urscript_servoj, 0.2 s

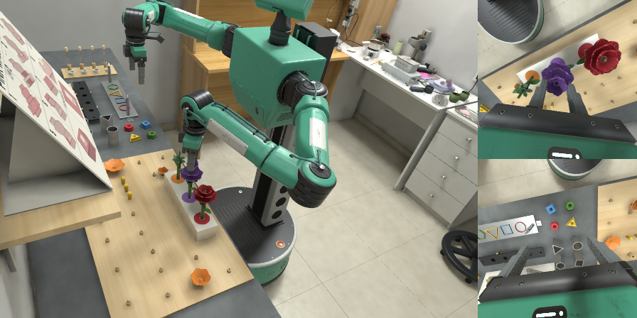R joints 95 57 -80 118 -81 101 -117, 496 -264 267, 0 0 -100, 2 100 0, 110. L joints 85 55 -75 121 93 -100 29, 484 242 214, -1 -1 -100, 60 80 -1, 38. Torso joints 614. Base. Camera 880 1002 922, -47 -63 -62, -86 50 15
servoj([1.6612, 0.9941, -1.3893, 2.0523, -1.4083, 1.7703, -2.0451]) # right
rq_move(0) # right
servoj([1.4767, 0.9615, -1.3134, 2.1110, 1.6269, -1.7491, 0.5061]) # left
rq_move(168) # left
set_torso([0.614])
set_base([0.000, 0.000, 0.0000])

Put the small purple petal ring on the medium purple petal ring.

servoj([1.4613, 0.9634, -1.3203, 2.1129, 1.6113, -1.7389, 0.5038]) # left
rq_move(170) # left
set_base([0.000, 0.000, 0.0004])
